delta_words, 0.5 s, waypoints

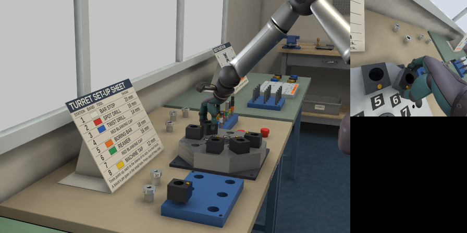R 139 490 1615, 0 100 0, -40 0 92, 50, tips 16 13 125, 24 78 125, 6 78 126, -11 42 56, -22 42 51. Base. Camera 590, 1 27 96, 100 -2 0

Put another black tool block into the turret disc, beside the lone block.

R up 9 tipaway 0 open 18t500489500i500512500m500511500r500499502l501499501 B500500500
